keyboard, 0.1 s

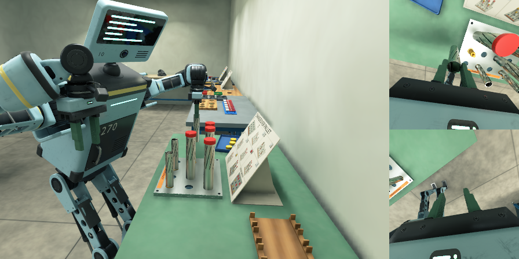R -274 226 608, 1 100 0, -40 0 -92, 44. L 15 302 1238, 0 100 1, -3 1 -100, 31. Base. Camera 542, 0 29 96, 100 -2 0

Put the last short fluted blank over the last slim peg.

L> a5 r5 s22 x31
